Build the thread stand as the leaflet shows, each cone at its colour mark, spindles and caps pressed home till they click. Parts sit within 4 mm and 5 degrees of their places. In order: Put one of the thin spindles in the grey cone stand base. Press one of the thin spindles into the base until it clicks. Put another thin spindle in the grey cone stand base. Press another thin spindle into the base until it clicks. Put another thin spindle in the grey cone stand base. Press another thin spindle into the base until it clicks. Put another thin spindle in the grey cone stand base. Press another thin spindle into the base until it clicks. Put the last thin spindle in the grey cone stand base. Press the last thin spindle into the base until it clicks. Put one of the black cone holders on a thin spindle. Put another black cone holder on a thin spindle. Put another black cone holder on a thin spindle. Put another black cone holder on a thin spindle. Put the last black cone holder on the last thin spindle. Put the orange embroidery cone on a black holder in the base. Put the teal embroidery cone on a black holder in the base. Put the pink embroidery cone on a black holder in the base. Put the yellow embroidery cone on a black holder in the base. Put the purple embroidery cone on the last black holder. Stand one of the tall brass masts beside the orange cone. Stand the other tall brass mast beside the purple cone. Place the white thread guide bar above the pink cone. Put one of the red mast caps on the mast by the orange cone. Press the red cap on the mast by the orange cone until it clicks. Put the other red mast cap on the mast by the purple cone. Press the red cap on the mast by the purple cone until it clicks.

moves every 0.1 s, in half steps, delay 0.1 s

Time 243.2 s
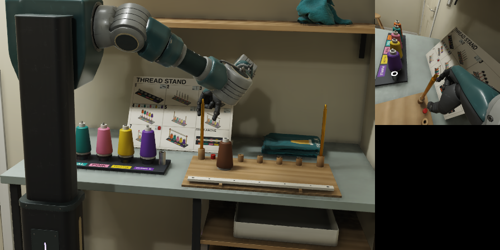C515 R518607690480597483429498570040t515509625i515584625m506544574r490540566l478539559e531562604

R497496497
hold
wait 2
R489504490t500505500i500494500
R481510482t500510500i500489500
R478510478t500511500i500488500
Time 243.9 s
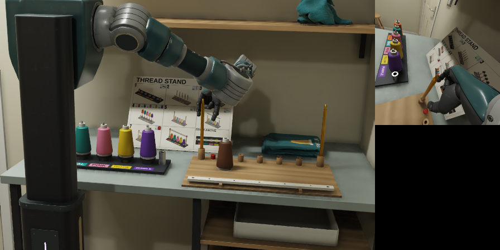C515 R517608689481597483429498570036t515511625i515581625m506544574r490540566l478539559e531562603

R483508481t500510500i500488500
R489504488t500509500i501488500
Rt500510500i501488500
Rt500511500
Rt500511500i500494500
